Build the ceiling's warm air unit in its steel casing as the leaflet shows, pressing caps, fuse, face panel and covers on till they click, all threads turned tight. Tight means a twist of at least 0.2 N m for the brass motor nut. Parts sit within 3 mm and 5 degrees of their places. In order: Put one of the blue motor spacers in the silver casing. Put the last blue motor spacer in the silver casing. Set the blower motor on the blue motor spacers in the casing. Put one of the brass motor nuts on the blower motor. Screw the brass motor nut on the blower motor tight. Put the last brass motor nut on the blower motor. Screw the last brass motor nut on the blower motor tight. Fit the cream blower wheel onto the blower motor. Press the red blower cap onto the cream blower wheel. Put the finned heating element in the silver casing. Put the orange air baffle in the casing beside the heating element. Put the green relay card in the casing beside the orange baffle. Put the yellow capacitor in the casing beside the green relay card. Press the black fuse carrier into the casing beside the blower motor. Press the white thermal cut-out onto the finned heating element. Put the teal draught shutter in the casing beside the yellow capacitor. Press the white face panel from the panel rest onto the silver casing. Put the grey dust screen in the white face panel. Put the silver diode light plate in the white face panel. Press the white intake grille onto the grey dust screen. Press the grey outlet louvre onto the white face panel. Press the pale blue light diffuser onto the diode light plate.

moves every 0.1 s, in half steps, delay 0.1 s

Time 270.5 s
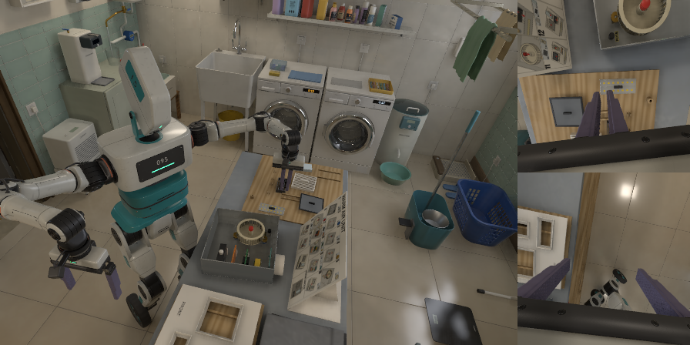C538 R399712374500600500402500517128e334660409 L544733518500600500401500512013e517687585

B500500520
R502500501 L501500503 B500500538
B500500552
R504498502 L501500503 B500500559
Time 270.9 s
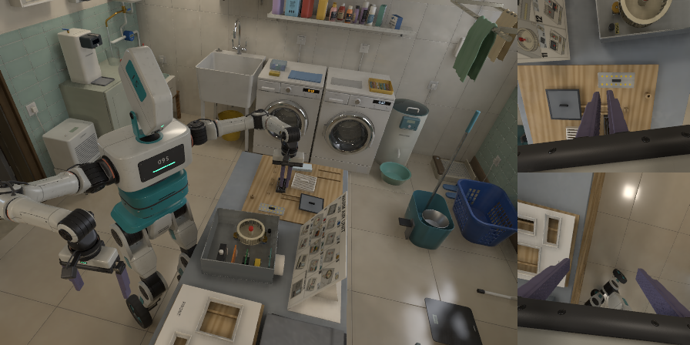C538 R408713374500600500401500512128e341660405 L544733527500600501400500506013e514687592

L499500502 B500500557
B500500549
B500500534
L501500498 B500500515
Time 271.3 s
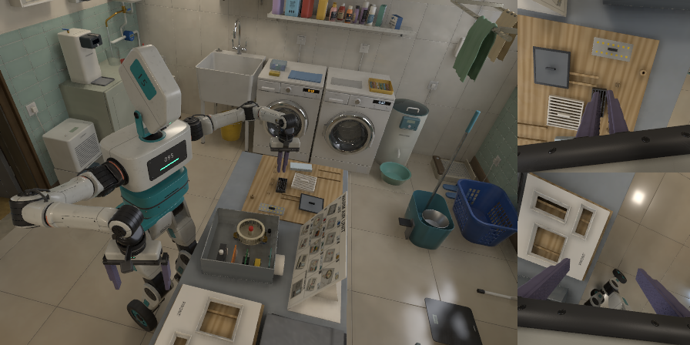C538 R433712379500600500400500495128e362660398 L542733553500600500401500489013e500687612

R496502498 L500500496
hold
hold
hold
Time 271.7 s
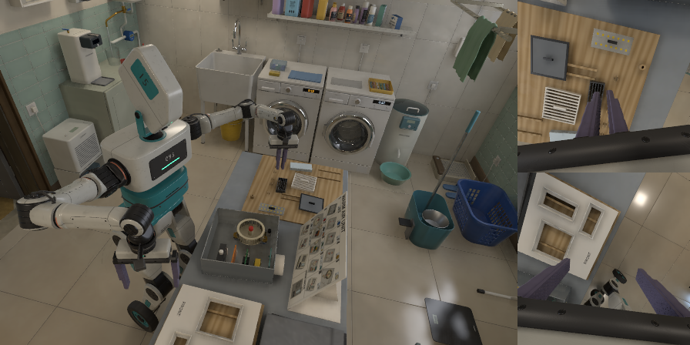C538 R437713380500600500400500492128e365660398 L541733556500600500401500487013e498687614

R513514496500504500460
R528530490500512500460
R541546486502532501460e539514491
R551554484500554500500
